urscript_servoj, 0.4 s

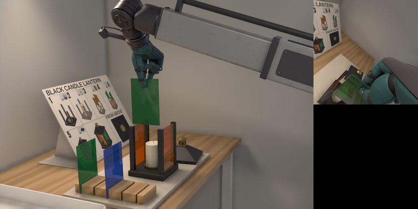R joints -15 107 251 -39 -107 83, 757 77 1085, -1 0 -100, 17 -98 0, 0, tips 15 42 121, 23 53 121, 6 53 122, -8 29 64, -17 31 56. Torso joints 571. Camera 39 1018 1256, 57 -80 -20, -81 -58 -2
servoj([-0.2643, 1.8692, 0.251, -0.6732, -1.8667, 1.4548])
rq_move(255)
set_thumb([0.015, 0.042, 0.121])
set_index([0.023, 0.053, 0.121])
set_middle([0.006, 0.053, 0.122])
set_ring([-0.008, 0.029, 0.064])
set_little([-0.017, 0.031, 0.056])
set_torso([0.571])

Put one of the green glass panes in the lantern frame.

servoj([-0.2652, 1.8563, 0.245, -0.6686, -1.8450, 1.4651])
set_thumb([0.021, 0.080, 0.095])
set_index([0.019, 0.034, 0.112])
set_middle([0.005, 0.033, 0.109])
set_ring([-0.008, 0.029, 0.063])
set_little([-0.017, 0.031, 0.057])
